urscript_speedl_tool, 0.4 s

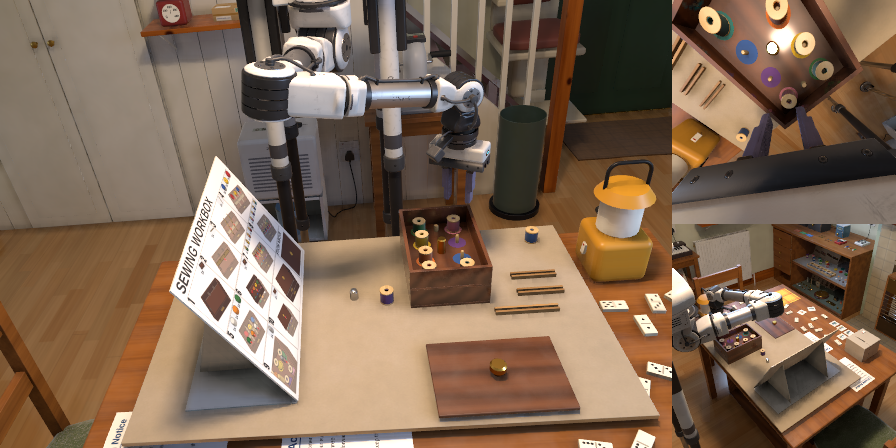R 200 624 1002, 0 100 0, -87 0 50, 34. Base. Camera 789, -5 56 83, 100 9 0

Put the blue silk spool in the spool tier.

speedl(in_tool([-0.021, -0.127, -0.024, 0.00, 0.00, 0.00]), a=5)
rq_move(175)
set_base([0.000, 0.000, 0.000])
